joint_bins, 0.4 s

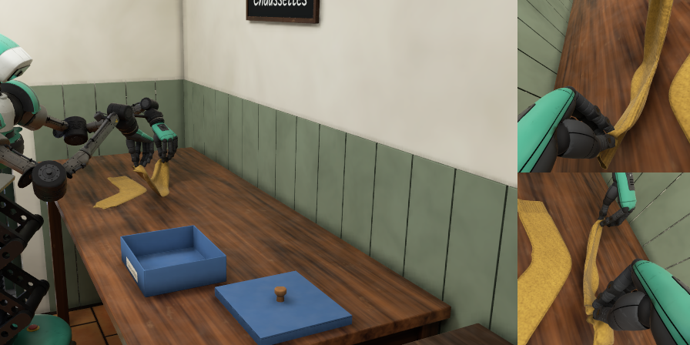R joints 67 20 -45 99 62 -86 -3, 522 20 146, 0 0 -100, 49 87 0, 0, tips 14 40 126, 21 50 125, 4 50 126, -13 47 122, -28 49 110. L joints 56 45 -25 85 75 -83 -33, 593 272 98, 0 1 -100, -63 78 1, 0, tips 15 -39 126, 21 -54 126, 4 -53 127, -12 -47 122, -28 -49 109. Torso joints 201. Base. Camera 753 -1989 661, 9 96 -27, 100 -9 1

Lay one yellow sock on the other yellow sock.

128 128 128 128 128 128 128 1 128 128 128 128 128 128 128 128 128 128 128 128 128 128 128 101 161 149 183 117 132 202 2 128 128 128 128 128 128 128 128 128 128 128 128 128 128 128 128 128 128 128
